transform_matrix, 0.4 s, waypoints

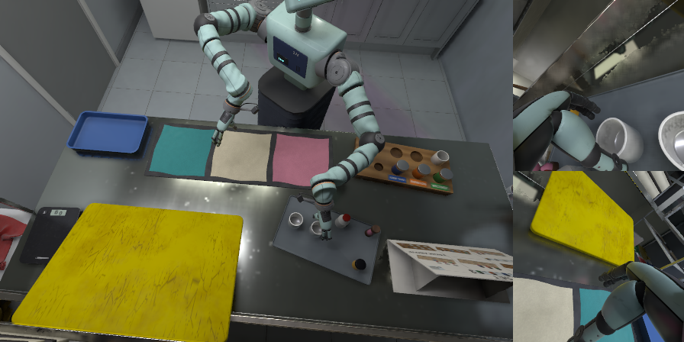R 557 63 194, 0 0 -100, 100 0 0, 81, tips 13 -10 103, 18 89 104, 3 90 105. L 556 548 75, 0 0 -100, -48 -88 0, 73, tips 13 3 104, 18 -82 105, 3 -82 105. Base. Camera 906 530 1055, -33 -29 -90, -68 73 1
right matrix: 0.000 1.000 -0.002 0.557 1.000 0.000 -0.002 0.063 -0.002 -0.002 -1.000 0.194; gripper: 0.081; thumb: 0.013 -0.010 0.103; index: 0.018 0.089 0.104; middle: 0.003 0.090 0.105
left matrix: 0.876 -0.483 0.000 0.556 -0.483 -0.876 -0.003 0.548 0.002 0.003 -1.000 0.075; gripper: 0.073; thumb: 0.013 0.003 0.104; index: 0.018 -0.082 0.105; middle: 0.003 -0.082 0.105
base: 0.000 0.000 0.000

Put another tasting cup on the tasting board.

right matrix: 0.000 1.000 -0.002 0.557 1.000 0.000 -0.001 0.063 -0.001 -0.002 -1.000 0.194
left matrix: 0.876 -0.483 0.001 0.555 -0.483 -0.876 -0.002 0.549 0.002 0.002 -1.000 0.048
